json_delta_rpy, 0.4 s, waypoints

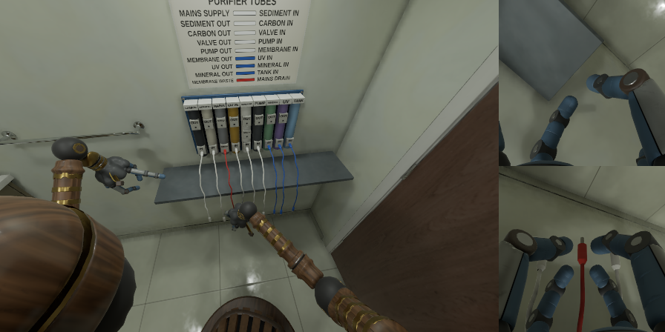R 579 232 662, 27 35 -90, -9 94 33, 39, tips 0 -29 178, 29 0 178, 0 29 178, -30 0 178. L 470 671 978, 33 -13 -94, -91 -32 -27, 24, tips 0 22 179, 146 0 158, 0 -22 179, -146 0 157. Base. Head 15 44. Camera 114 26 1587, 69 19 -70, 26 -97 0

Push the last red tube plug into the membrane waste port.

{"right": {"position": {"x": 13.1, "y": 16.2, "z": -10.1}, "rotation": {"roll": 0.2, "pitch": -0.1, "yaw": 0.1}, "grip": 0.17, "thumb": {"thumb_x": 0.0, "thumb_y": 2.7, "thumb_z": -0.7}, "index": {"index_x": -5.0, "index_y": 0.0, "index_z": -1.4}, "middle": {"middle_x": 0.0, "middle_y": -5.4, "middle_z": -1.4}, "ring": {"ring_x": 4.2, "ring_y": 0.0, "ring_z": -0.6}}, "left": {"position": {"x": -0.3, "y": 0.0, "z": 0.2}, "thumb": {"thumb_x": 0.0, "thumb_y": 0.3, "thumb_z": 0.0}, "index": {"index_x": -0.3, "index_y": 0.0, "index_z": 0.1}, "middle": {"middle_x": 0.0, "middle_y": -0.7, "middle_z": -0.3}, "ring": {"ring_x": 0.8, "ring_y": 0.0, "ring_z": 0.3}}, "head": {"pan": -0.1, "tilt": 0.0}}
